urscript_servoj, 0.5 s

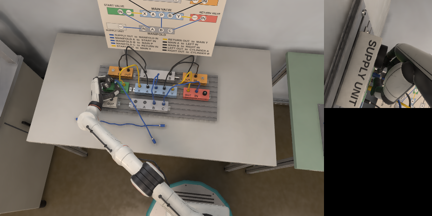R joints -53 65 51 -105 65 18, 752 518 63, 67 -64 -37, 70 71 3, 6, tips 24 47 155, 25 86 157, 9 63 92, -14 59 81, -32 58 73. Torso joints 469. Base. Camera 232 213 1230, 32 4 -95, 10 -99 0
servoj([-0.9318, 1.1329, 0.8877, -1.8359, 1.1267, 0.3155])
rq_move(243)
set_thumb([0.024, 0.047, 0.155])
set_index([0.025, 0.086, 0.157])
set_middle([0.009, 0.063, 0.092])
set_ring([-0.014, 0.059, 0.081])
set_little([-0.032, 0.058, 0.073])
set_torso([0.469])
set_base([0.000, 0.000, 0.0000])

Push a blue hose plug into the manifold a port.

servoj([-0.9575, 1.1168, 0.8898, -1.8236, 1.1462, 0.2904])
rq_move(241)
set_thumb([0.024, 0.046, 0.155])
set_index([0.025, 0.087, 0.157])
set_middle([0.009, 0.062, 0.102])
set_ring([-0.014, 0.058, 0.091])
set_little([-0.031, 0.056, 0.081])
set_base([0.000, 0.000, -0.0001])
